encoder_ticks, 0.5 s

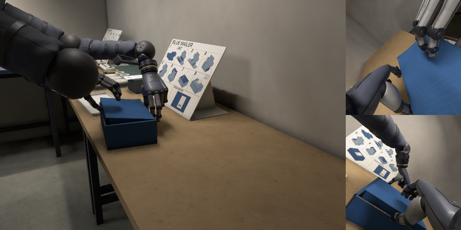R joints 62 20 -108 125 -12 -109 104, 444 -20 913, 52 -2 -85, 85 -3 52, 49, tips 15 13 125, 21 77 126, 4 77 125, -13 78 122, -28 80 109. L joints 59 12 -62 62 83 -67 -53, 583 -22 859, 0 0 -100, -2 100 0, 88, tips 15 4 124, 23 -99 125, 7 -98 125, -10 -40 66, -21 -39 60. Torso joints 719. Base. Camera 343 -860 1170, 33 88 -34, 94 -35 1
2755,2279,824,3470,1909,811,3227,49,15,13,125,21,77,126,4,77,125,-13,78,122,-28,80,109,2714,2185,1342,2750,2987,1282,1445,88,15,4,124,23,-99,125,7,-98,125,-10,-40,66,-21,-39,60,719,0,0,2048

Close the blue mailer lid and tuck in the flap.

2735,2294,776,3486,1832,786,3246,41,14,21,124,21,78,125,4,77,125,-13,79,121,-28,80,109,2714,2185,1342,2751,2988,1281,1443,87,15,4,125,25,-98,126,7,-99,125,-10,-40,66,-21,-39,60,719,0,0,2048
